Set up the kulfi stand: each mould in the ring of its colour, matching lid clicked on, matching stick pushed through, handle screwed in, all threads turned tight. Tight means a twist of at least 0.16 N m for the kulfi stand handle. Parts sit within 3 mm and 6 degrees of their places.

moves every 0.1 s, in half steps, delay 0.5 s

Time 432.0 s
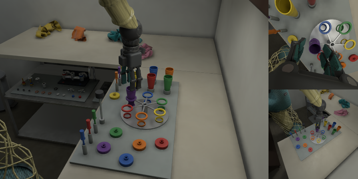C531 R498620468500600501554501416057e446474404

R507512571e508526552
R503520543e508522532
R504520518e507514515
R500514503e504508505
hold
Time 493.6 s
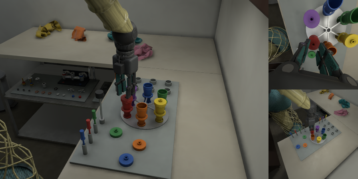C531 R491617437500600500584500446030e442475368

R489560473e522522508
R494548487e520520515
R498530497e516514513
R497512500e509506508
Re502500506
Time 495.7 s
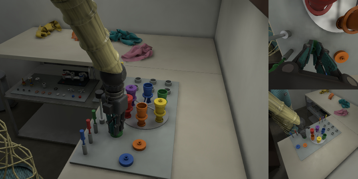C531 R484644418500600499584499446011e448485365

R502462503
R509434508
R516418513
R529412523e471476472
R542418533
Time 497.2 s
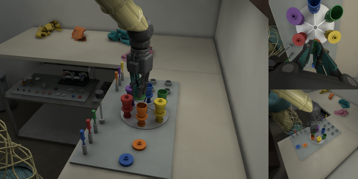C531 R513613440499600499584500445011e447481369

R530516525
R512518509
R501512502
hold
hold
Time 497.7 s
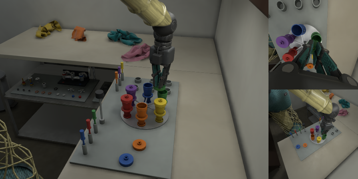C531 R530615455499600500584501446011e456491384

hold
R499498498
hold
hold
R499500498
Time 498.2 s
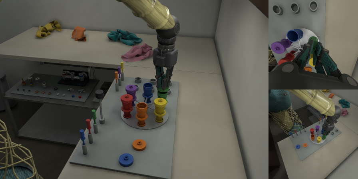C531 R531617456500600500584500446011e457493386

hold
R498506501
R498514501
R498520501
R500520500
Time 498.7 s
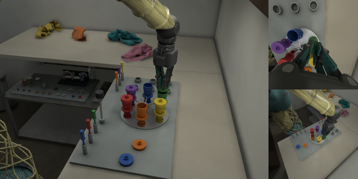C531 R531617455500600500584500446011e457493386

R500520500
R498520501
R498520501
R500526500e507514499
R499528498e508516497
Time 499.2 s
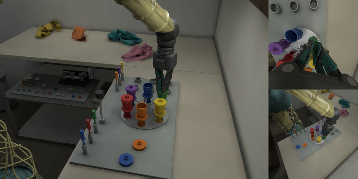C531 R531621455499600500584500446011e458495387

R499524498
R499512498
R499500498
R499490498
R499482498
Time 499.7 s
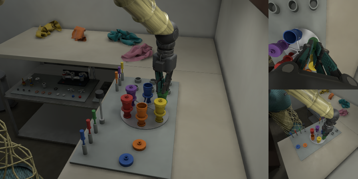C531 R531622456500600500584500446011e459496387

R497484500
hold
hold
hold
R500498500
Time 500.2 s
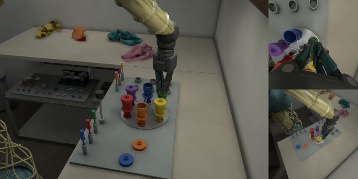C531 R531620455500600500584500446011e458495386

hold
hold
hold
R498506501
R498512501
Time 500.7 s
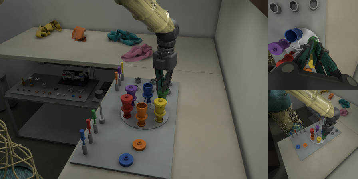C531 R531620455500600500584500446011e458494386

R500512500
R500506500500500500519
hold
hold
R498500501
hold
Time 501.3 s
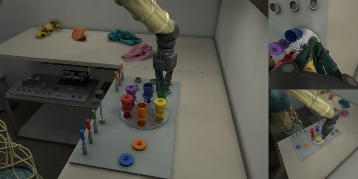C531 R530621455500600500584500446011e459495387

hold
hold
R500484500
R496468495
R482468468
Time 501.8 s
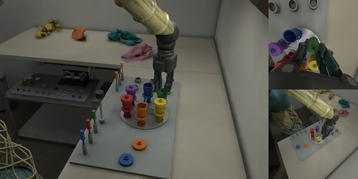C531 R530622455500600500584500446030e459495387

R468480436e477474439
R459494415e472478423
R457504407e470482419
R453508405e467484419
R451510406e467486422
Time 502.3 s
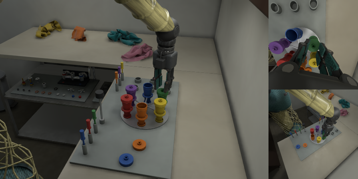C531 R529617452500600500584500446030e456492383

R450518404e466492425
R453524405e468498426
R457536407e472506433
R462546416e481512446
R470558439e495520468
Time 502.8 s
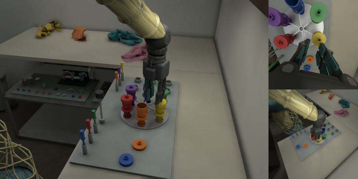C531 R518618427500600500584500446030e448486361

R483560465e510524490
R489552483e515522503
R496534495e513514507
R498516501e509508505
Re502502503
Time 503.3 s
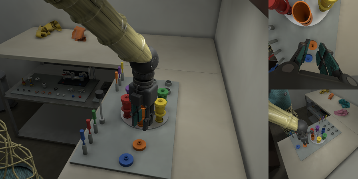C531 R507631403500600500584500446030e442489345

hold
hold
hold
R500500503
hold
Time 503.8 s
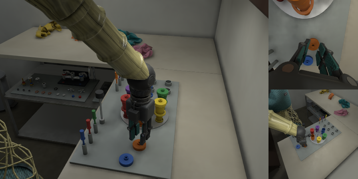C531 R506638401500600500584500446030e445493345

hold
R497512500
R497526500
R500528500
R501522502500500500470
R498514501
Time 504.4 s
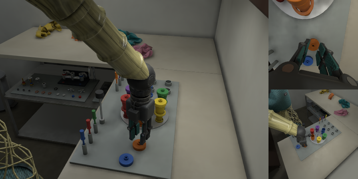C531 R506638402500600500584500446030e445493346

R498506501
hold
hold
R500484500e491494489
R500462503e483484485
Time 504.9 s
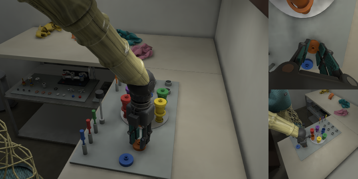C531 R506644401500600500584500446011e448495348

R500434513e474468487
R500416526e472460494
R503410546e477456510
R507420563e489462529
R509434579e502470544
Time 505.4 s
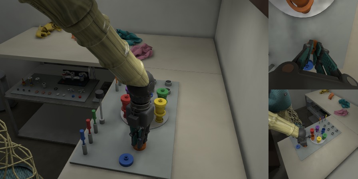C531 R506642401500600500584500445011e446494346

R510448587e509476554
R507468581e515486554
R506484569e516494546
R505502545e515502532
R502514519e512508516
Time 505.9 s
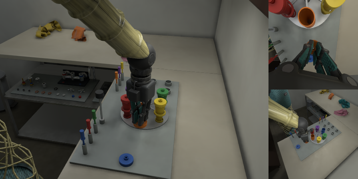C531 R507621413500600500584500446011e442483351

R501514504e505508503
Re502502499
hold
hold
hold
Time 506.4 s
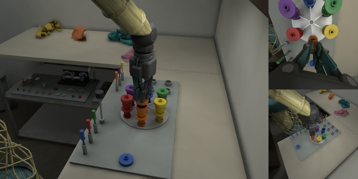C531 R509616430499600499584500446011e445482362

hold
R497506500
R496514501
R497518500499500498500
R499520498
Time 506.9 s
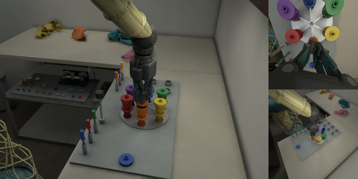C531 R509617431500600500584500446011e446482362

R498520501
R500520503
R500520503
R498524501
R500524500
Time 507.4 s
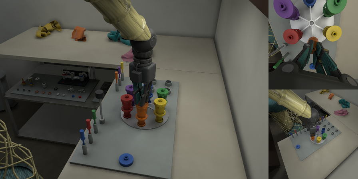C531 R508621430500600499584500446011e447483364

R499522498
R499510498e503510490
R499498498e497504487
R500488500e494498492
R498482501e493492495
